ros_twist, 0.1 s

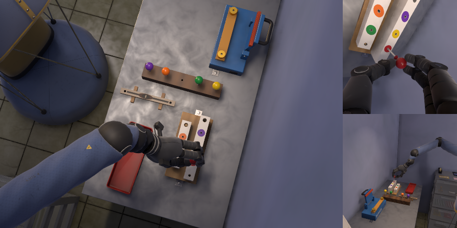R 861 -21 935, 60 23 -76, 48 66 58, 17, tips 0 -20 176, 15 20 178, -15 19 178. Base. Camera 871 -127 2225, -11 14 -98, 81 59 -1

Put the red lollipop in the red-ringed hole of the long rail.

twist: {linear: {x: -0.001, y: 0.008, z: -0.049}, angular: {x: 0.00, y: 0.00, z: 0.00}}
gripper: {position: 0.002}
thumb: {thumb_x: 0.000, thumb_y: 0.000, thumb_z: 0.000}
index: {index_x: 0.000, index_y: 0.000, index_z: 0.000}
middle: {middle_x: 0.000, middle_y: 0.000, middle_z: 0.000}
cmd_vel: {linear: {x: 0.000, y: 0.000}, angular: {z: 0.00}}
